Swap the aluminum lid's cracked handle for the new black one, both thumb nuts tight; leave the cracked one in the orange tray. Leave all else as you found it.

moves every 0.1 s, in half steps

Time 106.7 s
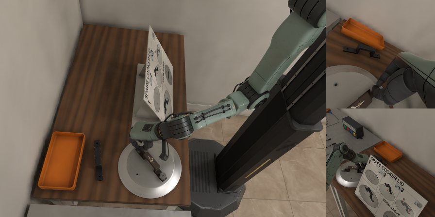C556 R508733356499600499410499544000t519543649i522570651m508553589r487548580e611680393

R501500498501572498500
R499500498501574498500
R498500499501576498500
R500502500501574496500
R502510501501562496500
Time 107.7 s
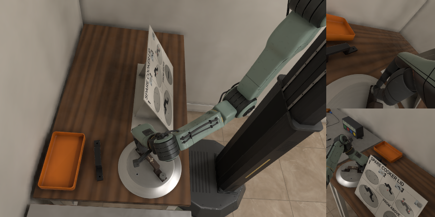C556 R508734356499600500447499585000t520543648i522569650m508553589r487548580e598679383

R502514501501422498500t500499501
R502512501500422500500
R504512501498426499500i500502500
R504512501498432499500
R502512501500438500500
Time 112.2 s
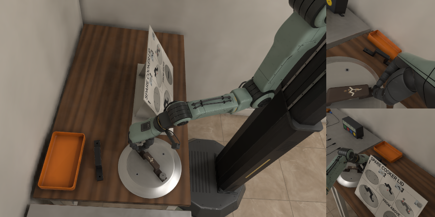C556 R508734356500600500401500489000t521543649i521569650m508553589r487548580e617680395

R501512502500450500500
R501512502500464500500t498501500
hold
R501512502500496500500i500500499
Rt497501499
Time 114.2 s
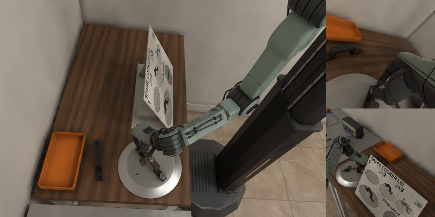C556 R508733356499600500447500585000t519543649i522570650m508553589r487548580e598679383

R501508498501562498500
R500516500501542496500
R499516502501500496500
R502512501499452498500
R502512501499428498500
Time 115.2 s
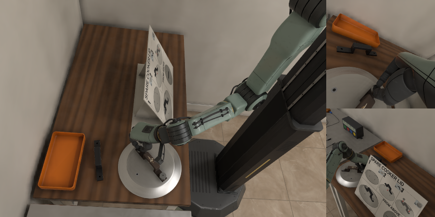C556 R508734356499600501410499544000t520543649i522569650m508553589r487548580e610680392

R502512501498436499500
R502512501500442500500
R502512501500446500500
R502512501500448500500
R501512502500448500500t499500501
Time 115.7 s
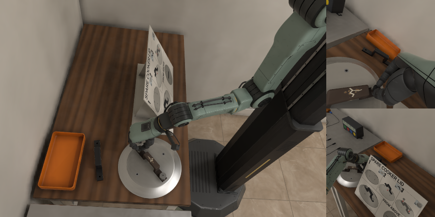C556 R508734356499600500400499491000t520543649i522569650m508553589r487548580e617680395

R501512502500448500500i500502501
R501512502500458500500
Rt498500500
R501514502500494500500
hold
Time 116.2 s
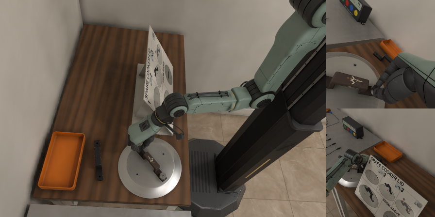C556 R508734356499600500407499464000t521543649i522569650m508553589r487548580e618680395

Ri499502500
R502508501501506498500t497499500
R500498500501520498500
R499492502500534500500
R499492502500544500500t499499500
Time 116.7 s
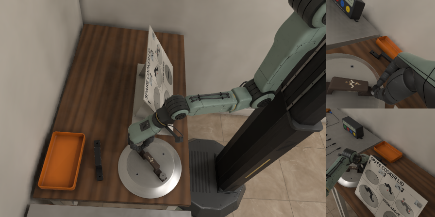C556 R508733356500600500402500478000t518543649i521571650m508553589r487548580e618680395

R500496500500550500500t501500500i500499500
R501500498500552500500
R501500498502554501500
R498500499502556501500
R498500499500560500500
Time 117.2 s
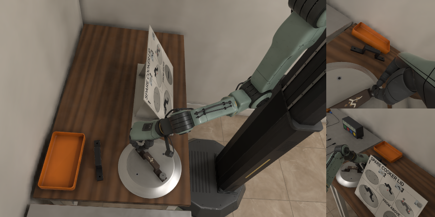C556 R509733356500600500403500523000t519543649i521570650m508553589r487548580e614680394

R500500500500566500500
R499500498501570498500
R499500498501574498500
R498500499501576498500
R498500499501576498500
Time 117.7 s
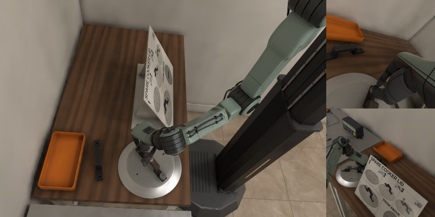C556 R508733356499600500443500582000t519543649i521570650m508553589r487548580e599679384

R501506498501566498500
R501516498501550498500
R500516500501514498500
R502514501499466496500t502500500
R502514501499434496500
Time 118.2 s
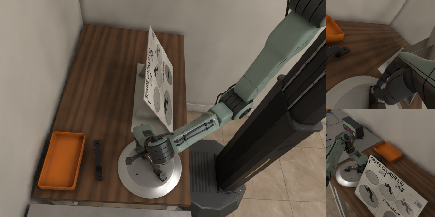C556 R508734356499600500465499594000t519543649i521570650m508553589r487548580e593677379

R501514502501422498500
R502514501500420500500
R502514501500422500500
R502514501500426500500
R502514501498430499500
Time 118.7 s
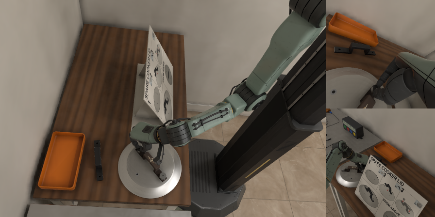C556 R508734356500600501412499548000t520543649i521569650m508553589r487548580e609680392

R502514501498434499500
R502514501500440500500t500500499
R502514501500444500500
R502514501500446500500
R501512502500448500500t500501500
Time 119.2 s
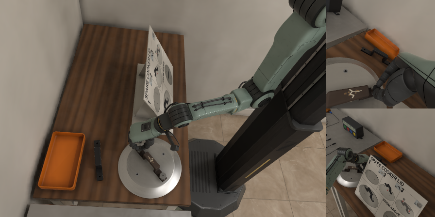C556 R508734356500600500400500499000t520542648i522569650m508553589r487548580e617680395

R503512503500450500500
R504512501500454500500t499502500
R502512501501472498500i500501500
R501512502501490498500
Ri500501500
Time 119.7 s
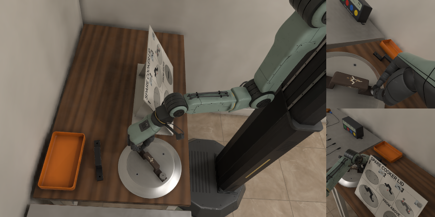C556 R508734356499600500407499464000t520543648i522569650m508553589r487548580e618680395

hold
R502510501500502500500t498501500
R502502501501516498500
R499492502501530498500
R499492502500542500500
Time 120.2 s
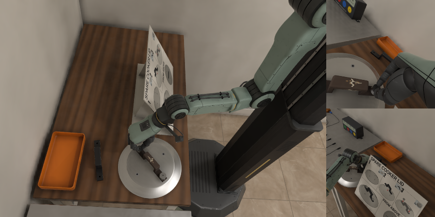C556 R508733356500600500403500476000t519544648i522570650m508553589r487548580e618680395

R500494500499548502500t500499500
R501498498499550502500t501499500i500499500
R501500498500554500500
R498500499501556498500
R498500499502558499500
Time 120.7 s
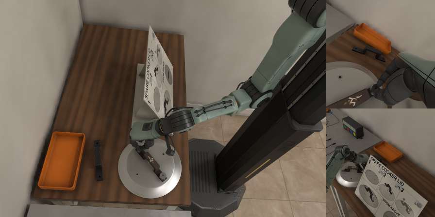C556 R508733356500600500403500525000t519543648i522570650m508553589r487548580e614680395

R499500498502564501500
R499500498500568500500
R500500500501572498500
R500500500501576498500
R499500498501576498500
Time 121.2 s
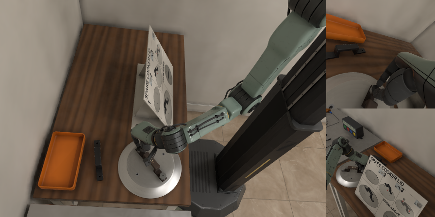C556 R508733356499600500440499580000t519543648i522569650m508553589r487548580e601679385

R499504498501570498500
R500512500501556498500
R502518501499528496500
R502512501499480496500
R502512501501440498500
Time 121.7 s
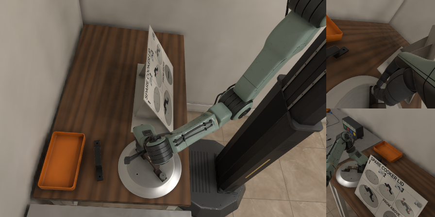C556 R508734356499600500468500595000t520543648i522569650m508553589r487548580e592677379

R502512501501424498500
R502512501499422498500t500500501
R502512501498422499500t499500501
R502512501500424500500
R504514501500428500500i500501500
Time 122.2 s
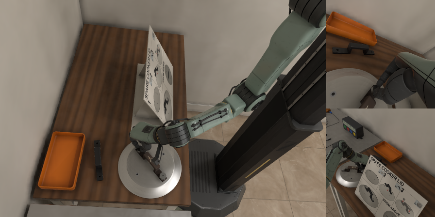C556 R508734356500600500414500551000t520543649i521569650m508553589r487548580e608680391

R504514501500434500500
R501514502500438500500
R501514502500442500500
R501512502500446500500t498498500i500500501
R501512502500448500500
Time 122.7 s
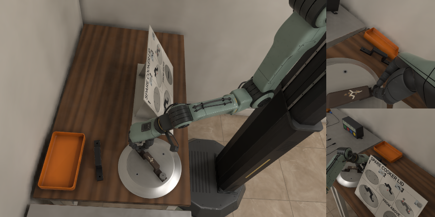C556 R508734356500600500400500497000t520544649i521570650m508553589r487548580e617680395

R501514502500450500500
R503514503500452500500
R503512503500466500500
hold
Ri500502500
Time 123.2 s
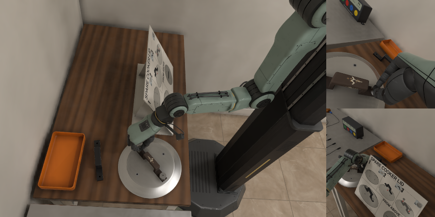C556 R508734356499600500407499464000t520543649i522569650m508553589r487548580e617680395

Rt497499500
hold
R501504502501510498500
R501494502501526498500t497498500
R499492502500540500500i499501500
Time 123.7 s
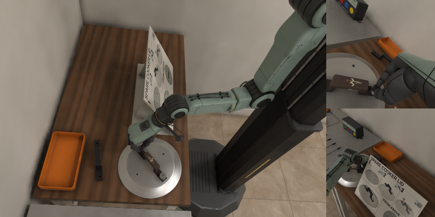C556 R508733356500600500404500473000t518542649i522570650m508553589r487548580e618680395

R500494500499548502500t501500500
R501498498499550502500i500499500
R501500498500552500500t502501500
R498500499500554500500
R498500499502558501500
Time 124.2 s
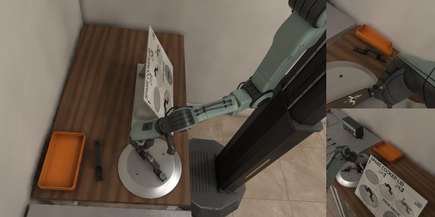C556 R509733356499600499402500522000t519542649i521570650m508553589r487548580e615680395

R498500499501562498500
R501500498501566498500
R501500498501572498500
R499500498501576498500
R498500499501576498500
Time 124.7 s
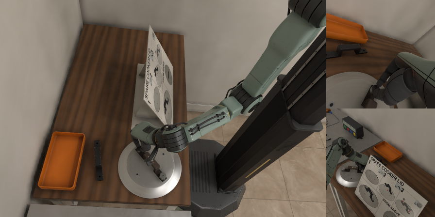C556 R508733356499600500436500577000t519542649i521570650m508553589r487548580e601679386

R498500499501574498500
R500508500501560498500
R502518501501540496500
R502516501501496496500
R502514501501448498500
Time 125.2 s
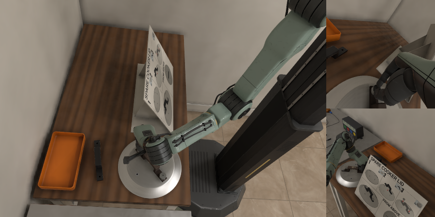C556 R508734356499600501471499596000t519543648i521569650m508553589r487548580e591677378

R502514501499426498500
R502514501499422498500
R502514501501422498500
R502514501500422500500
R502514501500426500500
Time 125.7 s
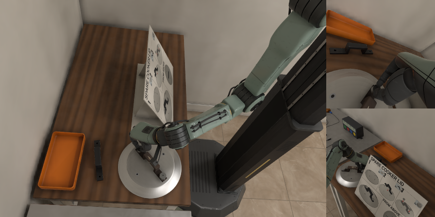C556 R508734356500600501420500560000t520543649i521569650m508553589r487548580e608680390

R504514501500432500500
R502514501498438499500
R502514501498442499500
R504512501500444500500
R504512501500446500500t499501501i500501500
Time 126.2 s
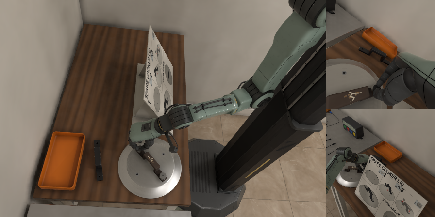C556 R508734356500600500400500500000t520543649i521569650m508553589r487548580e617680395

R501514502500448500500
R501514502500450500500
R501514502500462500500t499500500
R499514502500482500500
R499514502500494500500
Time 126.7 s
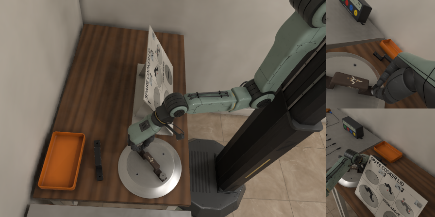C556 R508734356499600500407499464000t520544649i521570650m508553589r487548580e617680395

hold
Rt498499499
R501508502500508500500
R499498502501522498500
R499492502500536500500t498499500i500499500
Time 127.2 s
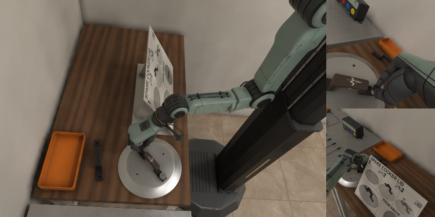C556 R508734356500600500404500471000t519543648i522570650m508553589r487548580e618680395

R500492500499546502500
R501496498500550500500t501500500
R500498500500552500500
R498500499502554501500
R499500498502556501500
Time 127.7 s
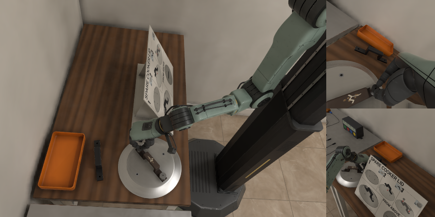C556 R508733356500600500402500519000t519543648i522569650m508553589r487548580e615680395

R499500498500560500500
R500500500500566500500
R500500500501570498500
R499500498501574498500
R499500498501576498500
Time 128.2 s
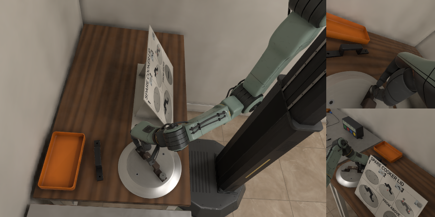C556 R508733356499600500433499574000t519543648i522569650m508553589r487548580e603680387

R499500498501576498500
R500506500501566498500
R500516500501548496500
R502518501499508496500
R502514501499460498500i500501500
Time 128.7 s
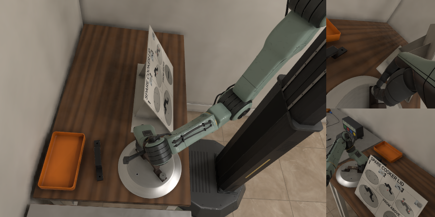C556 R508734356499600501473499596000t519543648i522569650m508553589r487548580e591677378

R502512501499432498500t501500501
R502512501501422498500
R500514500500422500500i500501501
R502514501500422500500
R502514501500424500500t499500500
